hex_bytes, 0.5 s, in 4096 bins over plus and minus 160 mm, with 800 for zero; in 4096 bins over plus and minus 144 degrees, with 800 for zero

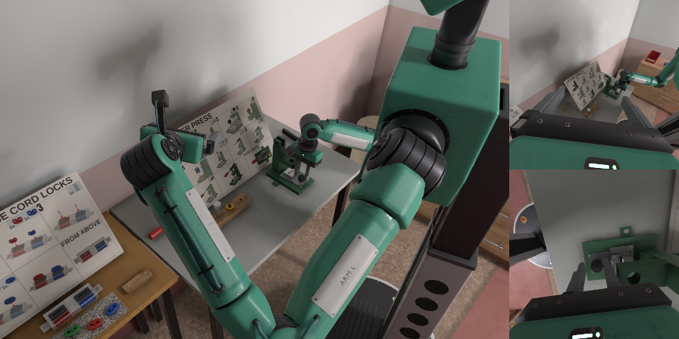R 180 1021 1079, -7 99 -9, -77 0 64, 33. L -135 511 671, 13 39 91, 98 10 -19, 110. Base. Camera 1081, 0 68 74, 100 -1 0

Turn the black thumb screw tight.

7E57B07FA85F7F749FB268007FE801800800800000800800800
